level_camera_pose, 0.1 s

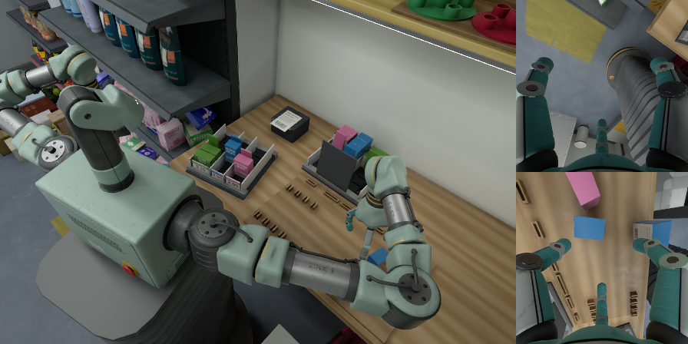R 305 795 448, 3 98 -18, -99 1 -12, 99, tips 0 -58 147, 50 29 147, -49 28 146. L -504 724 831, 0 100 0, 97 0 22, 142, tips 0 82 147, 71 -41 147, -71 -41 147. Base. Camera 929, 0 75 66, 100 -1 0
R576699362503598482401501488099t500500500i500500500m500500500 L374681458500600500597500522142t500500500i500500500m500500500 B500500500

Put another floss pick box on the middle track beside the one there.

R584702359505598483400505498099
